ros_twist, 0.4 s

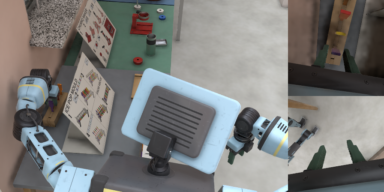R 416 -268 193, 0 -1 -100, 79 -62 1, 54. L 628 599 105, 24 2 -97, 3 -100 -1, 37. Base. Camera -515 -68 1316, 72 13 -68, 20 -98 2

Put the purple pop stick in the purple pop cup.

right_twist: {linear: {x: 0.000, y: 0.000, z: 0.000}, angular: {x: 0.00, y: 0.00, z: 0.00}}
right_gripper: {position: 0.054}
left_twist: {linear: {x: 0.000, y: 0.001, z: -0.009}, angular: {x: 0.00, y: 0.00, z: 0.00}}
left_gripper: {position: 0.037}
cmd_vel: {linear: {x: 0.000, y: 0.000}, angular: {z: 0.000}}
